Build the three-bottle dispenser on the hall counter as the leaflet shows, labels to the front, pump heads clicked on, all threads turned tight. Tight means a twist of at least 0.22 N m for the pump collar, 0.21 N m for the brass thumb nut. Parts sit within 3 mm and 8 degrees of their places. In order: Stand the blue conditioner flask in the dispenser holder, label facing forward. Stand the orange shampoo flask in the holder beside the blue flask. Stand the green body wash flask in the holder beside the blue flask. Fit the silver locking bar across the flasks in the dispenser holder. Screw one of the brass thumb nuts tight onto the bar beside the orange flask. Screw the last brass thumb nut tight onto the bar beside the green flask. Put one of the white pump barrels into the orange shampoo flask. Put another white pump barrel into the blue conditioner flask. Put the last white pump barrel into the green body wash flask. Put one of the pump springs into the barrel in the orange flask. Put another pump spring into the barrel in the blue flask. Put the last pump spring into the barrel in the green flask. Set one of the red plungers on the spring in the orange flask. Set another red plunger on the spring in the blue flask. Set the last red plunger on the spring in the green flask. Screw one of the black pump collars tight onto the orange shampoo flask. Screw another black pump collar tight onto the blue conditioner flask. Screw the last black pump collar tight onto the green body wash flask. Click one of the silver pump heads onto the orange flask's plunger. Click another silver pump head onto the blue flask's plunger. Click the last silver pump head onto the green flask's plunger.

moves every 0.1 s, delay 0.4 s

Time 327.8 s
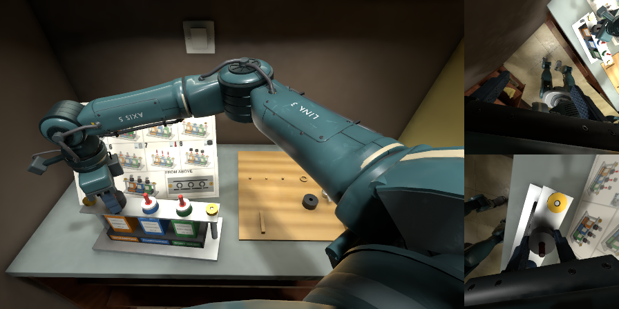C541 R431604326499600500453500588042e506539334 L405505255500600500582501557110e403479185 E465541

hold
R500499500501488500500
R500499500501467500500
R500500500500451500500
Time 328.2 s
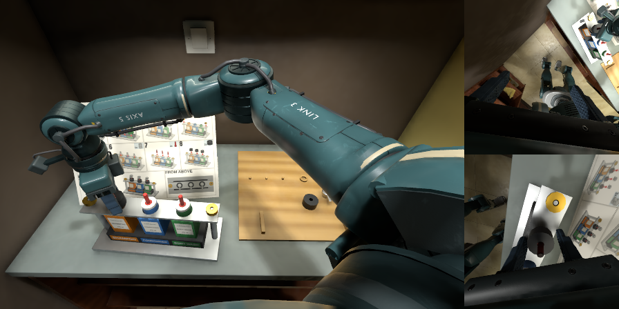C541 R431604326499600500453500589052e506539334 L405505255500600499582501557110e403479185 E465541

R500500500500446500500
R500500500500446499500
R500500500500444499500
R500500500500444499500
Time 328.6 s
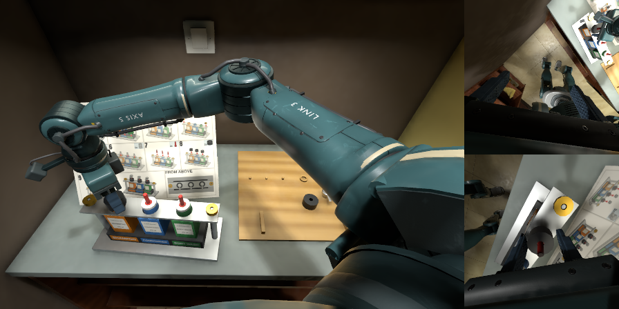C541 R431604326499600500423499563052e506539334 L405505255500600499582501557110e403479185 E465541

R500500500500445500500
R500500500500446500500
R500500500500446500500
R500500500501445499500
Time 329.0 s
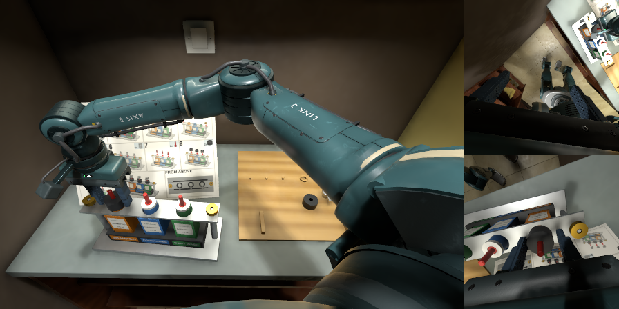C541 R431604326499600500401499490052e506540334 L405505255500600499582501557110e403479185 E465541

R501501500501445499500
R500501500500445499500
R500500500500444499500
R500500500500445500500
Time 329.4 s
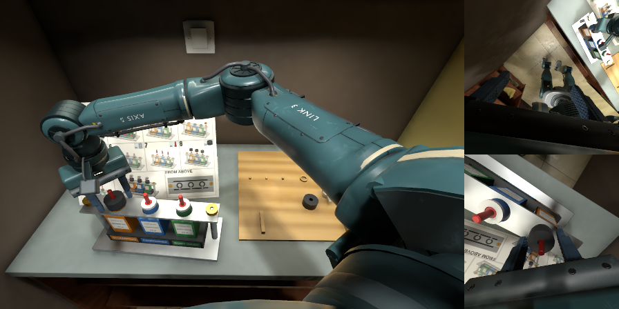C541 R431604326499600500436500423052e506540334 L405505255500600499582501557110e403479185 E465541

R500500500500445500500
R500500500500456500485
R500500500500478500500
R500500500500494500500
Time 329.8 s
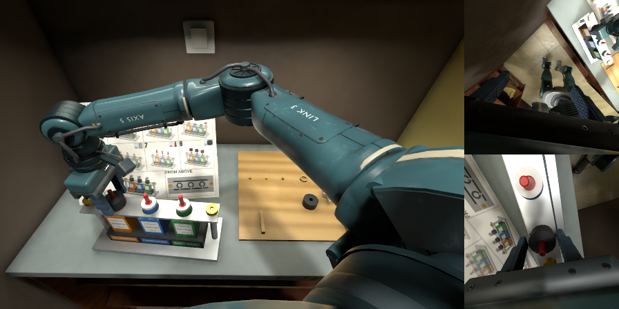C541 R431604326499600501500501400052e506540334 L405505255500600499582501557110e403479185 E465541

hold
hold
hold
R500500501500513500500
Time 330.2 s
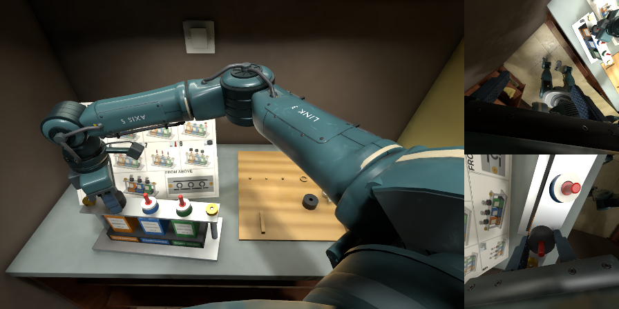C541 R431604326499600500547501412042e506541334 L405505255500600500582501557110e403479185 E465541

R500500501500536500500
R500500501500554500500
R500500501500560500500
R500500501500561501500
R500500501500560501500e500496501
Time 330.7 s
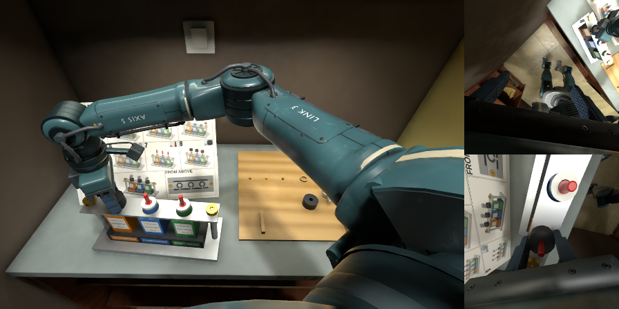C541 R431604326499600500527500404042e506541334 L405505255500600500582501557110e403479185 E465541

R499500501500560501500
R499500501500561501500
R499500501501552501500
R499500500501537501500
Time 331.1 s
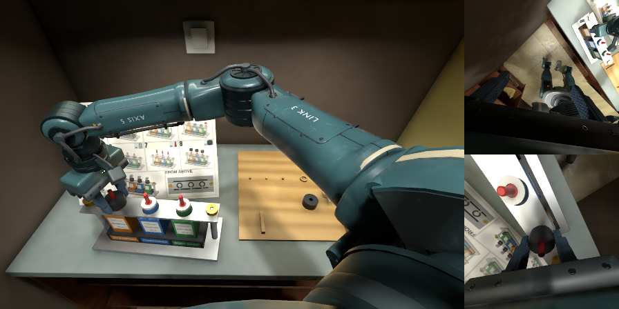C541 R431604326499600500455500411042e506541334 L405505255500600500582501557110e403479185 E465541

R499500500500524501500
R499500500500519501500
R499500500500519501500
R499500501500519502500
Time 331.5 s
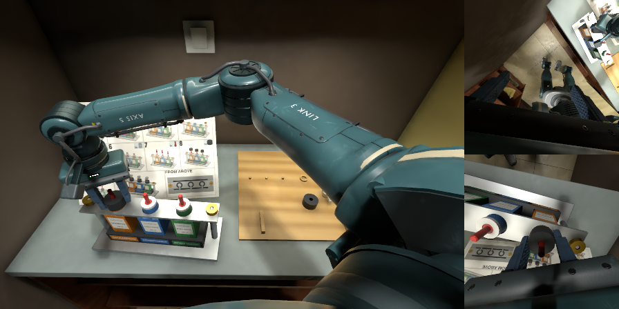C541 R431604326500600500404500473042e506540334 L405505255500600500582501557110e403479185 E465541

R498500501501517502500
R500500499500495499500
hold
hold
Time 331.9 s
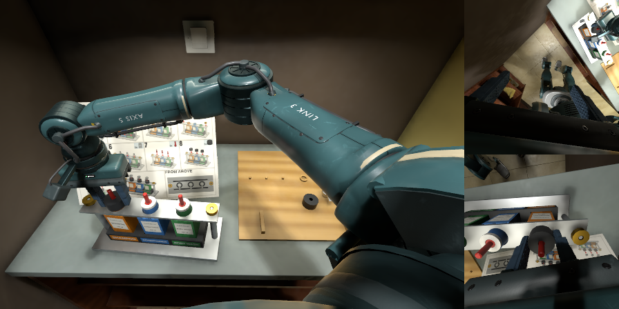C541 R431604326500600500400500496043e505540334 L405505255499600500582501557110e403479185 E465541

hold
hold
R500500499499502500500
R500500499499506500500
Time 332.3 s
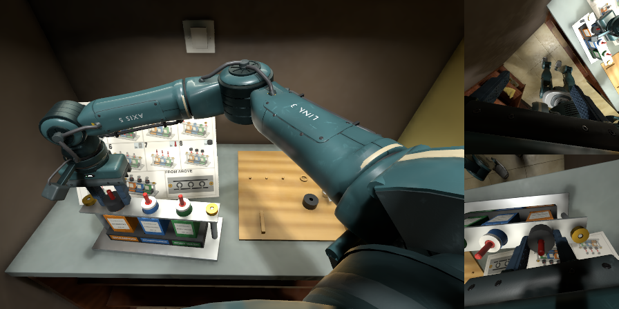C541 R431604326500600501400500496042e506539334 L405505255500600499582501557110e403479185 E465541

R500500499499509500500
R500500499500509500500
R500500499500506500500
hold
R500500499499502500500
hold
